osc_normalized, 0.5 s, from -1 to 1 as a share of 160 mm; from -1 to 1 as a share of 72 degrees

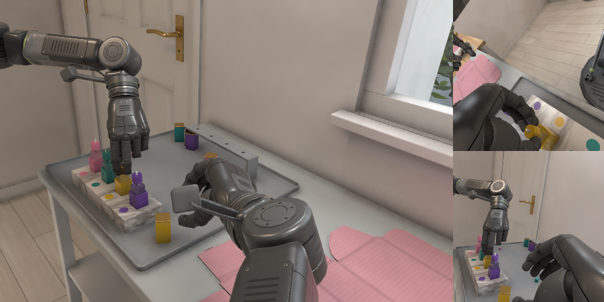R 431 -185 158, -9 71 -70, 66 57 50, 36, tips 15 21 124, 21 72 125, 4 72 125, -12 73 122, -28 75 109. L 459 75 96, 0 0 -100, 43 90 0, 12, tips 15 -33 124, 24 -60 125, 6 -60 125, -10 -43 56, -22 -42 51. Base. Camera 149 -551 472, 62 65 -44, 74 -68 5

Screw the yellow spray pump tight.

[-0.001, -0.002, 0.000, 0.000, 0.000, 0.000, 0.24, 0.000, 0.000, 0.000, 0.000, 0.000, 0.000, 0.000, 0.000, 0.000, 0.000, 0.000, 0.000, 0.000, 0.000, 0.000, -0.004, -0.002, 0.000, 0.001, 0.001, -0.096, 0.65, 0.008, 0.057, 0.015, 0.009, -0.050, 0.013, -0.001, -0.032, 0.004, 0.000, 0.000, 0.000, 0.000, 0.000, 0.000, 0.000, 0.000, 0.000]
